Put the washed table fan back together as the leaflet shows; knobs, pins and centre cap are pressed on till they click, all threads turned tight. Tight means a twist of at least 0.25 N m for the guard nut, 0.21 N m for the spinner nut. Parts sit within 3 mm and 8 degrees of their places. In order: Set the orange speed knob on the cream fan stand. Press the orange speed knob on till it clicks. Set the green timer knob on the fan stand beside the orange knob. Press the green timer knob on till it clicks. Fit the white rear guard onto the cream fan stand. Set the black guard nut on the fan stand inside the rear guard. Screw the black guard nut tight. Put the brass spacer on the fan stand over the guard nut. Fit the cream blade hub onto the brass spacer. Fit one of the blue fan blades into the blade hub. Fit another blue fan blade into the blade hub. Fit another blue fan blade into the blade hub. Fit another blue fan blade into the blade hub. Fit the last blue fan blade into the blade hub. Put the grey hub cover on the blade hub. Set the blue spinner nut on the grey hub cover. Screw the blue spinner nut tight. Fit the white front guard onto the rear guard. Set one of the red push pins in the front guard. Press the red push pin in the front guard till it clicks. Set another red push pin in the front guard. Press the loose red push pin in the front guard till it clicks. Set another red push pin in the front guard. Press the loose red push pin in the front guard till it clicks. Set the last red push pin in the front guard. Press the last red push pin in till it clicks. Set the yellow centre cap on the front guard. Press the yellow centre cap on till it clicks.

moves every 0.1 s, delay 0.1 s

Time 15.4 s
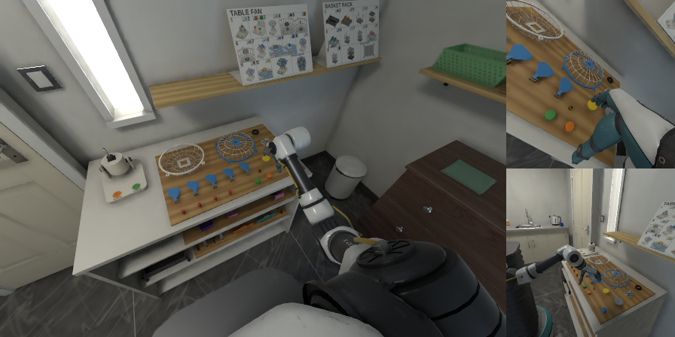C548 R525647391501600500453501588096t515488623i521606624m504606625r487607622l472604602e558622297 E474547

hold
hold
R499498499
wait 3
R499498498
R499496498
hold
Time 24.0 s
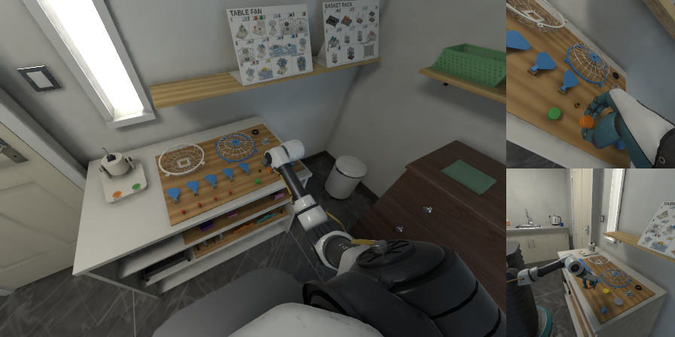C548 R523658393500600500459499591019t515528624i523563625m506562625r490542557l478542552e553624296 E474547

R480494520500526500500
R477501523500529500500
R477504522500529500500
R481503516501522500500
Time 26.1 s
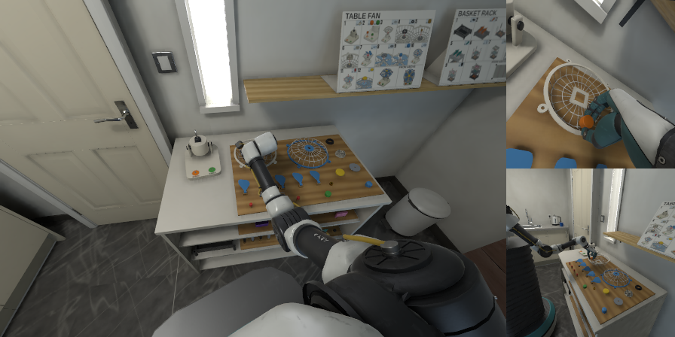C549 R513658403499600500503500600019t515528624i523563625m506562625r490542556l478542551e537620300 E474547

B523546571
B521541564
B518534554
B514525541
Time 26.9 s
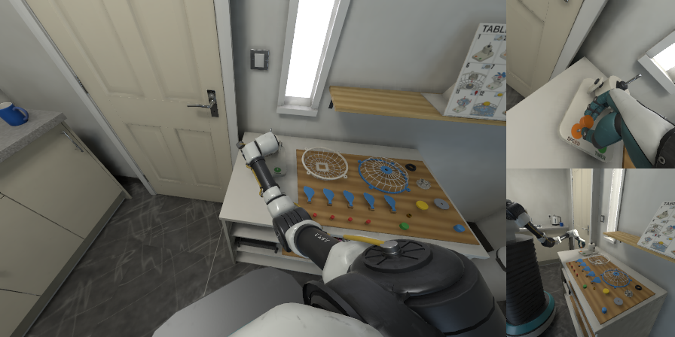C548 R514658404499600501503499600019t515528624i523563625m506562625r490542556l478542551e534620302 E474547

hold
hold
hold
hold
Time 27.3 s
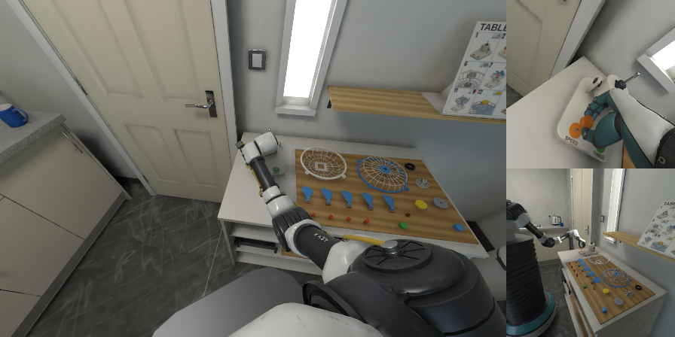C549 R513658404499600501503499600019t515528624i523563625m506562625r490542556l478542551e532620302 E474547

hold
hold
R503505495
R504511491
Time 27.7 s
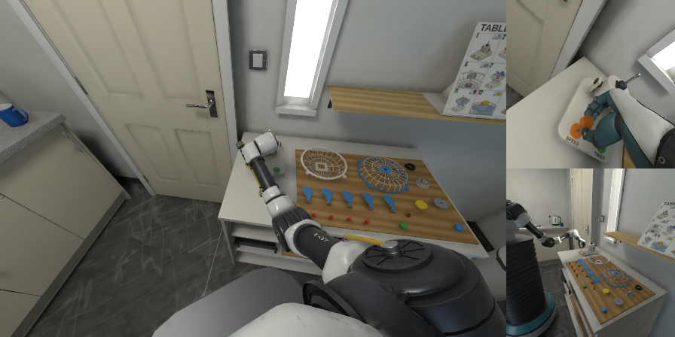C549 R514659404499600501503499600019t515528624i523563625m506562625r490542556l478542551e532620301 E474547

R504511491t499512497m500496499r500501499
hold
hold
hold
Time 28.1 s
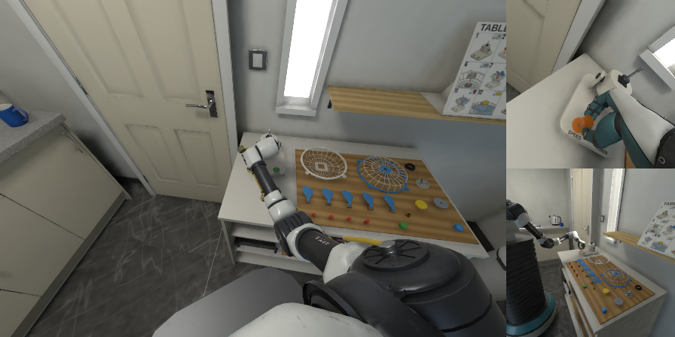C548 R515662402499600501503499600019t513529624i523563625m506563625r490543556l478542551e534622299 E474547

R499505499
R498512499t502511497m500494497
R498514499
R499511499
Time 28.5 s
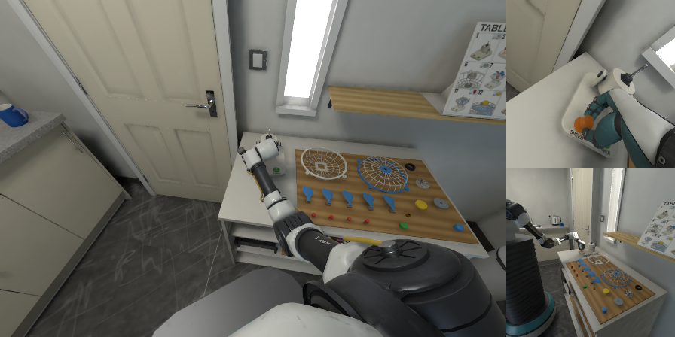C548 R514666402499600500503500600019t513529624i523563625m506562625r490543555l478542551e533622299 E474547

R500505499
Rt502512497m499496499
hold
hold
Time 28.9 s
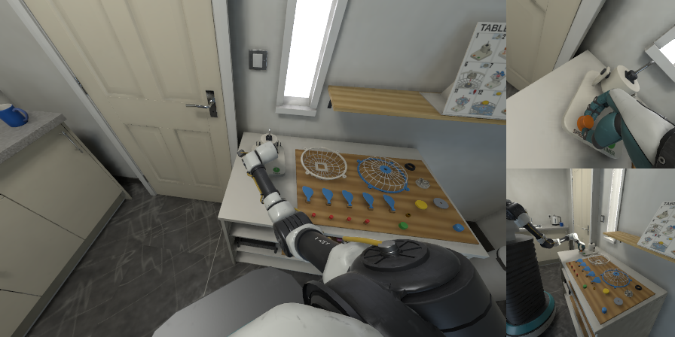C548 R514667402499600501503499600019t514528624i523563625m506562625r490543555l478542551e533622299 E474547

R499500499t501511498i500495499m500496499
R499501499500500499500t501507498i500497499m500498499
R500501499t500502500i500499500m500499500
Rt500499500i499501500m500501500
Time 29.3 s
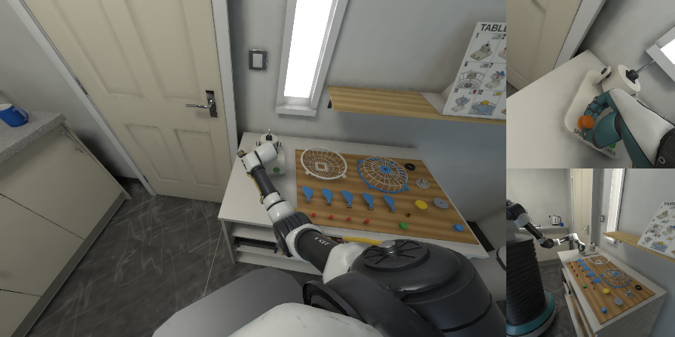C548 R514668402500600501503499600020t514528624i524563625m506562625r490543555l478542551e533622299 E474547

R500499499t500497500i499503500m500503500
Rt500496500i500504500m500504500
hold
Rt501499500i500503500m500504500r500499502l500499501
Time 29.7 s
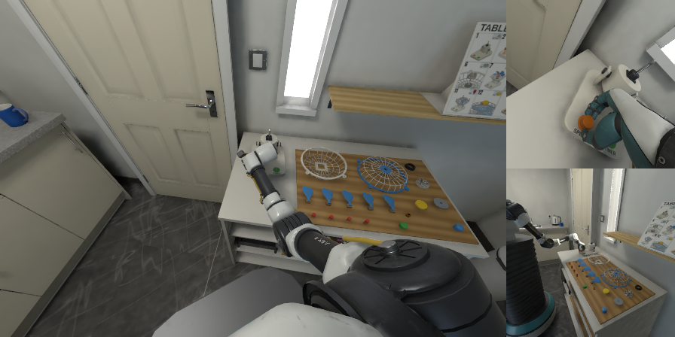C548 R514668402500600500503500600027t514525624i523567625m506565625r490543555l478542551e533622299 E474547

Rr500498506l501498505
R499497498i500501500r500498504l501497505
R499490498m501501500r500499507l500499504
R499483499l500500503
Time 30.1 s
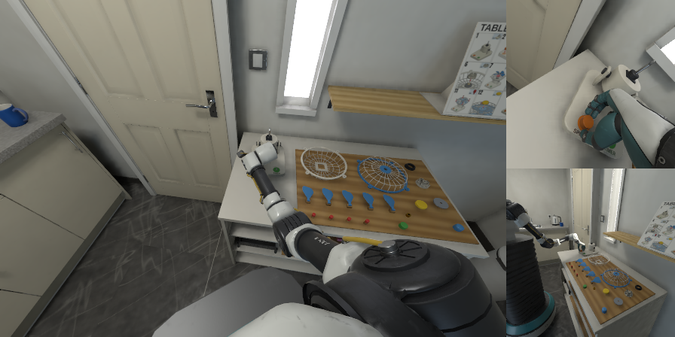C549 R514668402500600500503500600030t515524624i524569625m506569625r490541561l478540556e533622299 E474547

R499484499r500500504l500500503
Rr500500502
hold
Rt500504500i500495500m500495500l501499501
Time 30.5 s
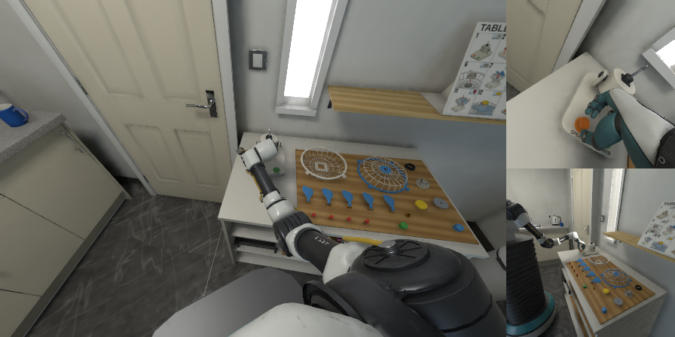C548 R514664402500600500503500600030t515524624i524569625m507569625r490541565l478540558e533622299 E474547

Rr500500501
Rt500504500i500495500m500495500
Rt500504500i500495500m500495500
Rt500504500i500495500m500495500
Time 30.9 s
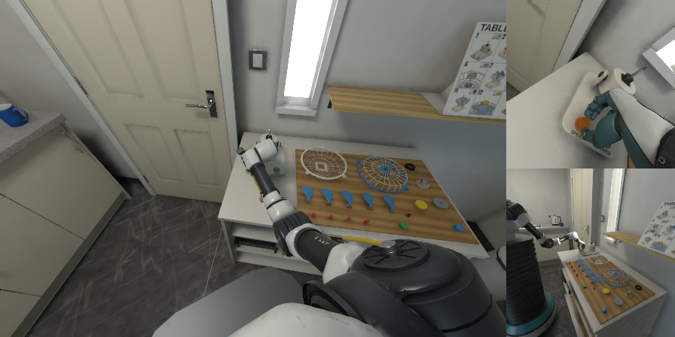C548 R514664402500600500503500600020t515528624i524564625m507564625r490541566l479539559e533622299 E474547

Ri500495500m500495500
Rt500504500i500495500m500495500
Rt500504500i500495500m500495500
Rt500504500i500494500m500495500
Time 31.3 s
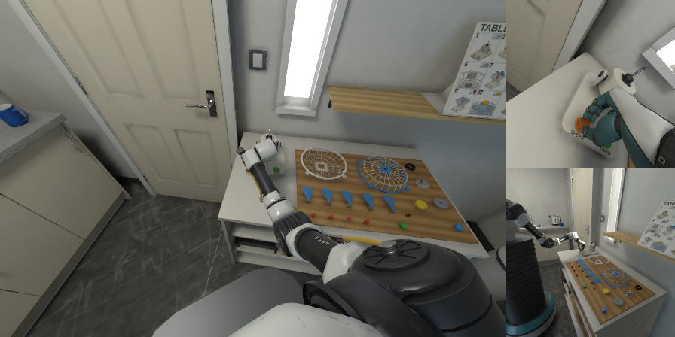C548 R514664402500600500503500600008t515533624i524557626m507556625r490541566l479539559e533622299 E474547

Rt500504500i500494500m500495500
Rt500504500m500495500
Rt500504500
Rt500504500
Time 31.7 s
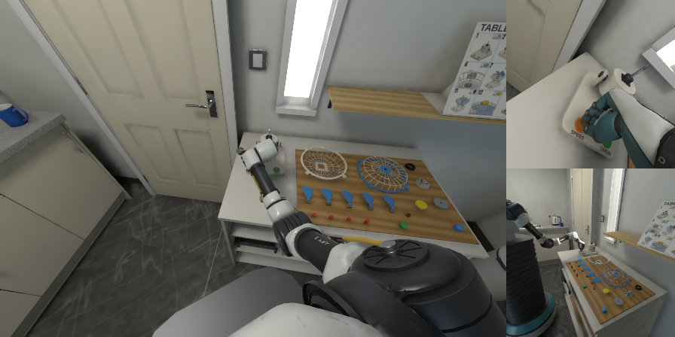C548 R514664402500600500503500600000t515538624i524551626m507551626r490541566l479539559e533622299 E474547

R500502499t500504500
R500506499t500501500i500499500
R500510498t500505498i499497498m499497498r500500499
R500514497t501511496i498494498m499495497r500500497l500500498
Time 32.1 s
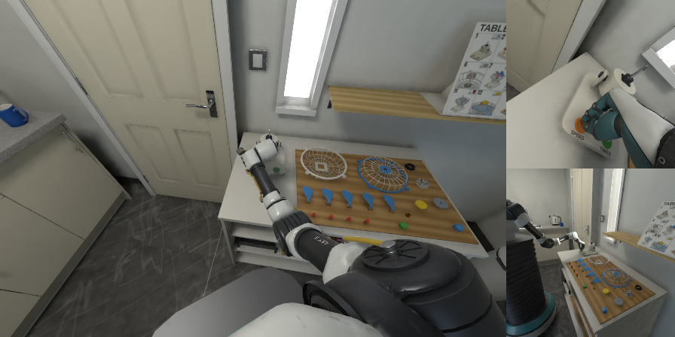C548 R514665403500600501503499600000t515539625i524550625m506550625r490541566l479539559e533622300 E474547

R501518497t502516494i498494497m499494496l501500497
R501521497r500500497
Rr500500497l501501497
Rt502513495r500500497
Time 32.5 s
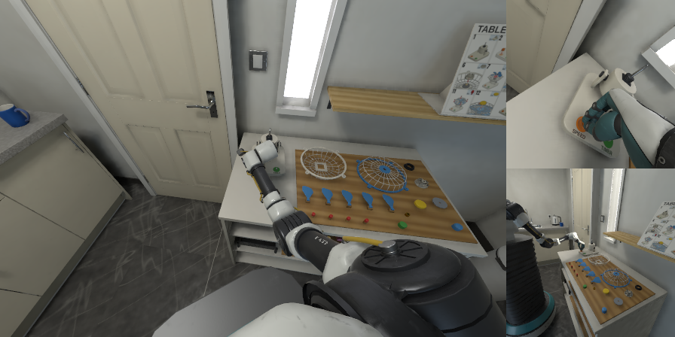C548 R514665404499600503503497600000t515542623i523549625m506548624r490540562l479539556e533622301 E474547

Rr500500497l500500498
R500520495m500495498r500500497l500500498
Rl500500498
Rr500501497l500501498
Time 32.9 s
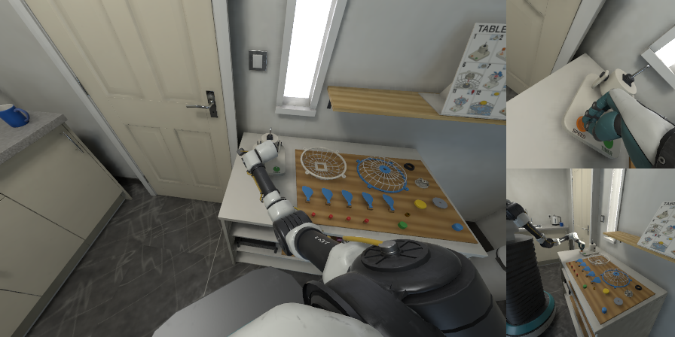C548 R514665404499600503503497600000t515542623i523549625m506549624r490540559l479540553e533622301 E474547

R500518493
R499511493
R499501493t501511496m499496498r499501499l500501499
R498490494t501502499i500502500m500504500r499500502l500500501
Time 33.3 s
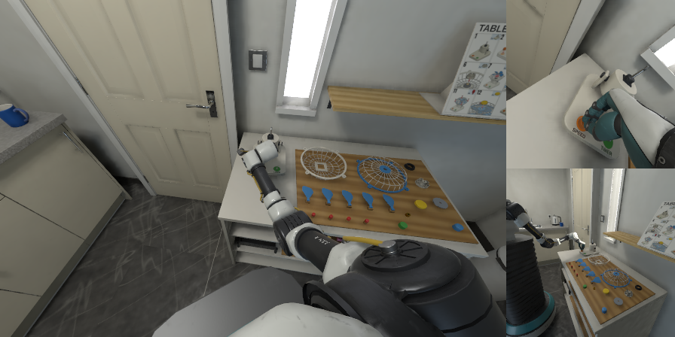C548 R514665403500600503503497600000t515542623i523550625m506549624r490541557l479540552e533622300 E474547

R498479496t500487501i502516501m501517501r500499504l500499503
R498470499t500478502i501526502m500521501r500499507l501498507
R500471499t500478501i500521500m500520501l500499505
R500481498i499511499r500500504
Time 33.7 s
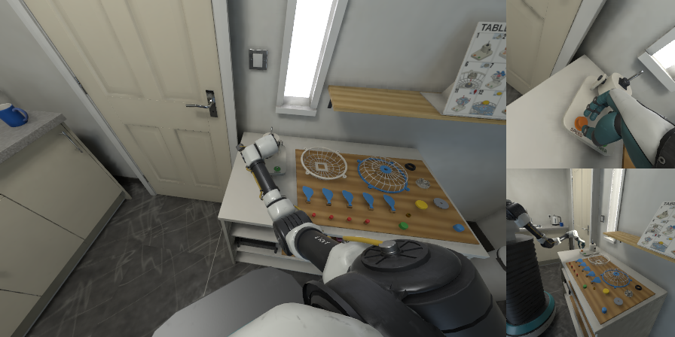C549 R514657402500600501503499600031t515524625i524572626m506569625r490540563l479539557e533621300 E474547

Rr500500502l500500502
Rm500502500r500500502
hold
hold
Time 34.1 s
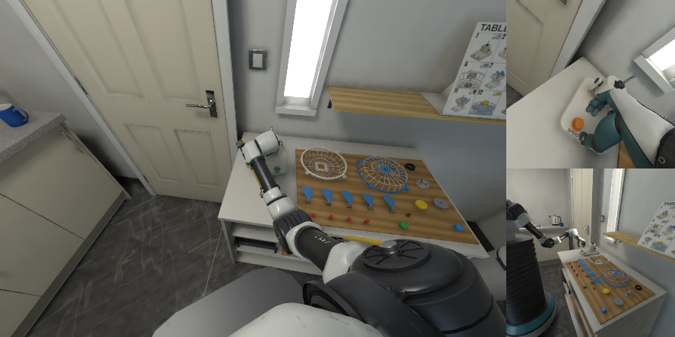C549 R514655402500600500503500600040t515519624i524574625m506574626r490540566l478539559e533621300 E474547

R510498495500505500500
R528499489500514500500
R547500483500523500500
R557500478500529500500
R562500477500531500500
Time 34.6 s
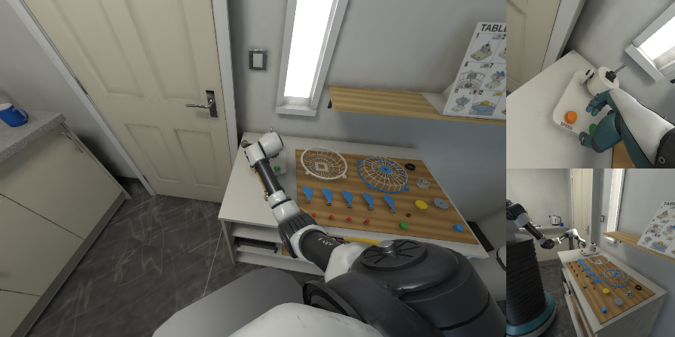C549 R526656398500600500522500597041t515519624i524574625m506574626r490540566l478539559e541624296 E474547

R563500476500532500500
R564501476500532500500
R564501476500532500500
R563500477500532499500
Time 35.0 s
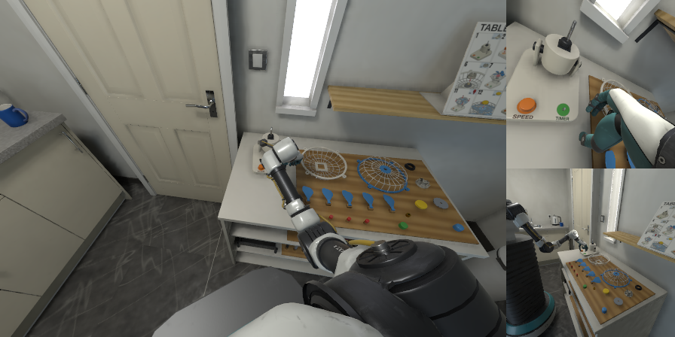C548 R549656390499600501559500580041t515519624i524574625m506574626r490540566l478539559e556626292 E474547

R564500476499532499500
R563500476499532500500
R563501476500532500500
R563500477500532500500
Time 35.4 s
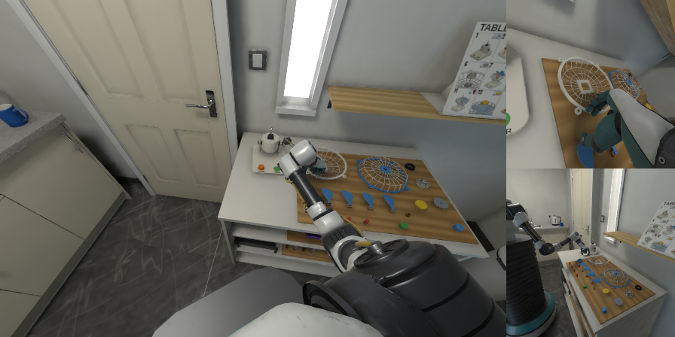C548 R573657381499600500587500550041t515519624i524574625m506574626r490540566l478539559e572622290 E474547

R563500477500532499500
R564500477499532499500
R563501477499531500500
R564500477500532500500
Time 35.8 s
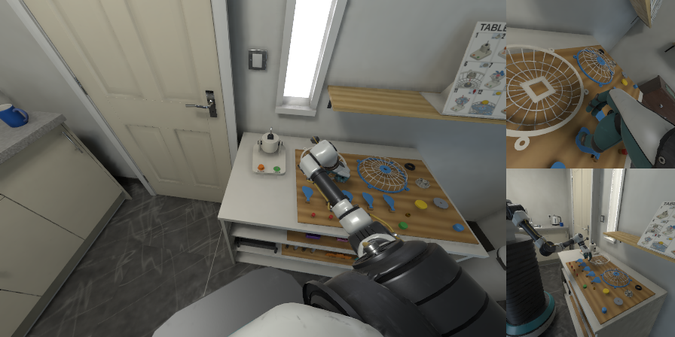C548 R594658374500600501599500516041t515519624i524574625m506574626r490540566l478539559e583616290 E474547

R563500476500532500500
R559499477500530499500
R553499480500527500500
R538498485500520500500
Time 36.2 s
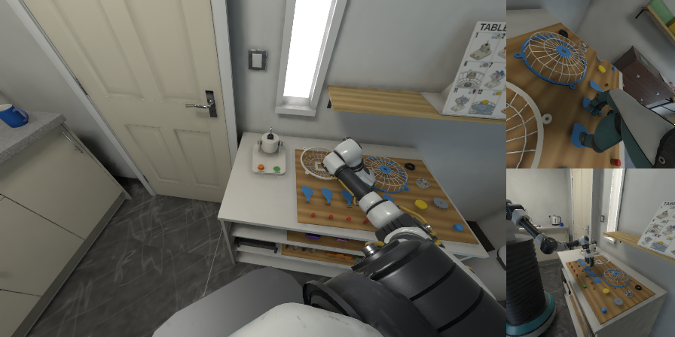C548 R620659365500600500596500472041t515519624i524574625m506574626r490540566l478539559e597604291 E474547

R519498492
R504498497
hold
hold
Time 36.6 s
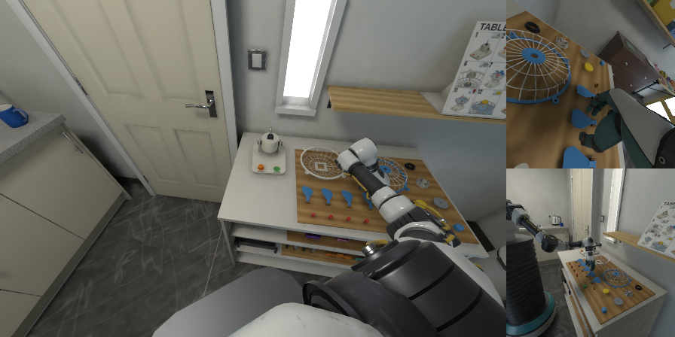C548 R627659362500600500591500459041t515519624i524574625m506574626r490540566l478539559e598602291 E474547

hold
hold
B500500494
B500500480
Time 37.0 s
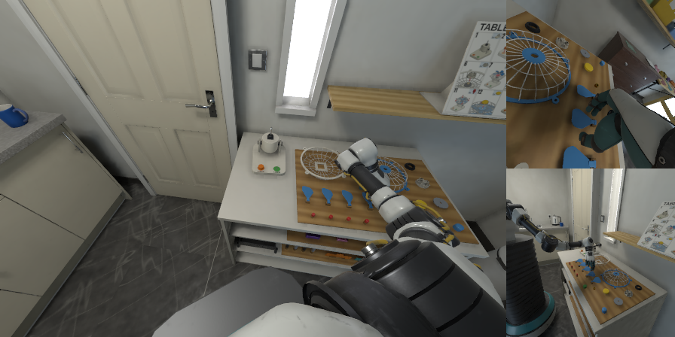C548 R627659362500600500591500459041t515519624i524574625m506574626r490540566l478539559e598602291 E474547

B500500461
B500500446
B500500439
B500500440
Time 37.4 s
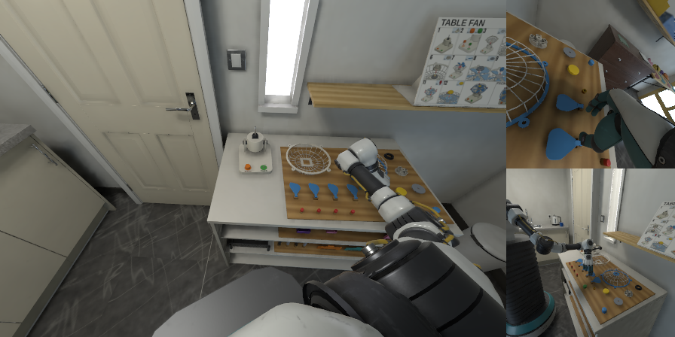C548 R627659362500600500591500459041t515519624i524574625m506574626r490540566l478539559e598602291 E474547

B500500449
B500500465
hold
hold
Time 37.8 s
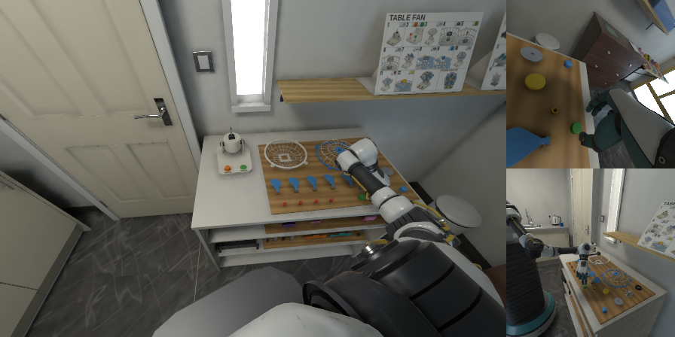C548 R627659363500600500591500459041t515519624i524574625m506574626r490540566l478539559e598602292 E474547

hold
hold
hold
R499499499
R497507499
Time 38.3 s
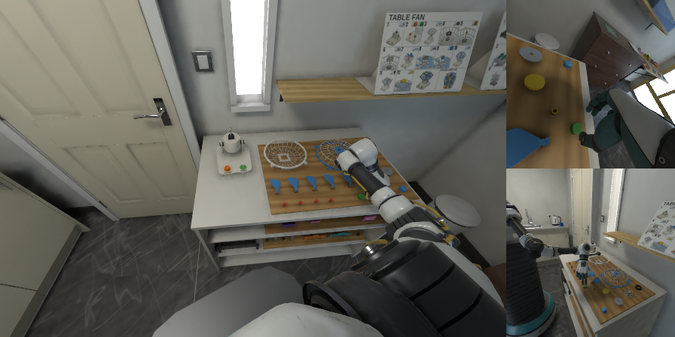C548 R627659362500600500591500459041t515519624i524574625m506574626r490540566l478539559e598602291 E474547

R496517499
R495522499
R497522500
R498518500
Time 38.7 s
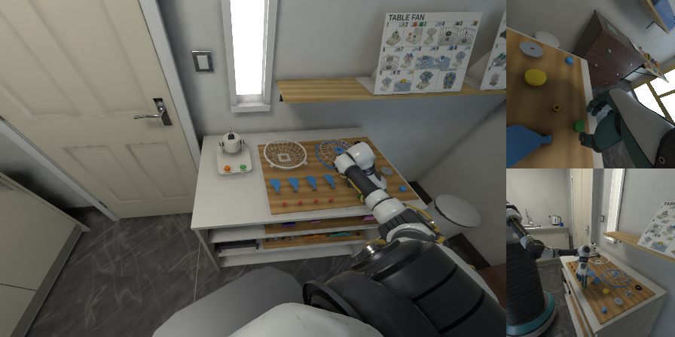C548 R626666363500600500591500459041t515519624i524574625m506574626r490540566l478539559e593607292 E474547

R499516499
R499510499
hold
R499499499
